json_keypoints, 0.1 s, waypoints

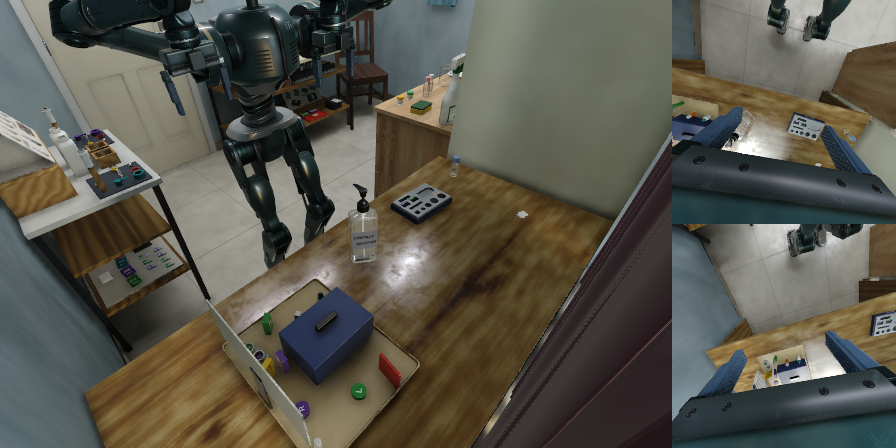R 336 -373 458, 5 2 -100, 8 100 3, 110. L 416 -21 439, 0 0 -100, 0 100 0, 110. Base. Camera 1133 -710 744, -56 52 -65, 70 71 -5
{"right": {"points": [329.3, -375.9, 577.4, 330.1, -437.9, 455.8, 341.0, -308.4, 459.3]}, "left": {"points": [415.8, -21.1, 559.5, 415.8, 43.8, 439.4, 415.8, -86.2, 439.5]}, "base": [0.0, 0.0, 0.000]}

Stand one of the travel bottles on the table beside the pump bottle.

{"right": {"points": [332.5, -385.8, 569.8, 333.3, -448.6, 448.6, 342.3, -319.0, 451.2]}, "left": {"points": [415.8, -21.4, 559.2, 415.9, 43.5, 439.1, 415.9, -86.5, 439.2]}, "base": [-0.1, 0.6, -0.001]}
